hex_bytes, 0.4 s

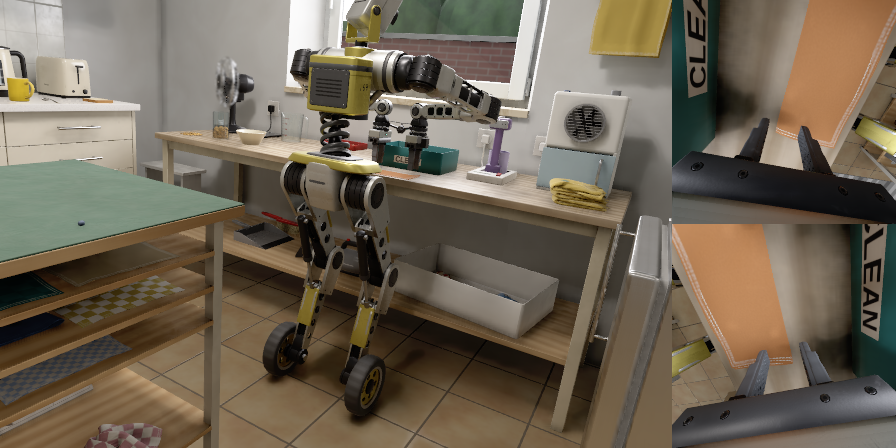R 324 305 1931, -2 100 -3, 54 4 84, 43. L 191 305 2016, -2 100 -3, -52 -4 -85, 41. Base. Camera 1121, 2 28 96, 100 -8 0

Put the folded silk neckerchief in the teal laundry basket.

7FF7E38C1827802801A1A7F88148C17D981182EA0C800800800
